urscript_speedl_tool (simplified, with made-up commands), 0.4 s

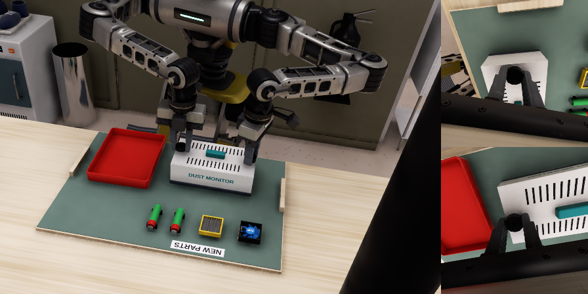R -45 675 856, 0 100 0, 99 0 -12, 25. L 134 675 830, 0 100 0, -46 0 -89, 25. Camera 1614, 5 62 79, 100 -8 0

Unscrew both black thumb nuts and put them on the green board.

right: speedl(in_tool([0.000, 0.000, 0.000, 0.00, 0.00, -1.21]), a=5)
right: rq_move(222)
left: speedl(in_tool([-0.001, 0.001, 0.000, 0.01, 0.02, -1.20]), a=5)
left: rq_move(222)
